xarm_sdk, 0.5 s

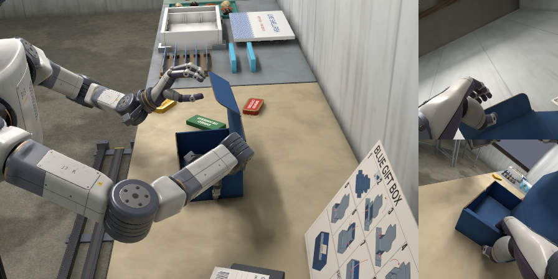R 564 -27 20, -10 5 -99, -2 100 5, 5, tips 16 39 124, 20 58 125, 5 58 124, -12 59 121, -26 57 108. L 548 99 275, 92 -37 -9, -10 1 -100, 34, tips 15 -23 124, 21 -71 125, 4 -72 125, -13 -72 122, -27 -74 109. Base. Camera 419 -1236 843, 10 87 -48, 99 -13 -4
right.set_servo_cartesian([563.8, -27.4, 20.0, 176.9, -5.8, -178.6])
right.set_gripper_position(40)
right.move_thumb(15.8, 38.6, 123.8)
right.move_index(19.5, 57.9, 125.1)
right.move_middle(5.1, 58.4, 124.5)
right.move_ring(-12.3, 59.0, 120.8)
right.move_little(-25.8, 57.3, 108.1)
left.set_servo_cartesian([548.3, 99.5, 275.5, -95.2, -1.8, -111.9])
left.set_gripper_position(302)
left.move_thumb(15.1, -22.7, 124.1)
left.move_index(21.1, -71.4, 125.3)
left.move_middle(4.4, -72.0, 125.2)
left.move_ring(-12.5, -72.0, 121.5)
left.move_little(-27.2, -73.9, 109.1)
base.move(0.0, 0.0, 0.0)

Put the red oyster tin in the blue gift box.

right.set_servo_cartesian([564.7, -27.3, 18.8, 176.8, -5.9, -178.7])
right.set_gripper_position(84)
right.move_thumb(17.3, 36.2, 123.0)
right.move_index(22.7, 60.1, 124.3)
right.move_middle(5.1, 60.5, 123.6)
right.move_ring(-12.3, 59.0, 119.6)
right.move_little(-25.6, 59.5, 109.2)
left.set_servo_cartesian([548.9, 99.4, 275.1, -95.3, -1.8, -111.9])
left.set_gripper_position(299)
left.move_thumb(15.4, -22.2, 123.9)
left.move_index(21.1, -70.6, 125.3)
left.move_middle(4.4, -72.7, 125.2)
left.move_ring(-12.6, -71.5, 121.3)
left.move_little(-27.3, -74.3, 109.2)
base.move(0.0, 0.1, 0.0)
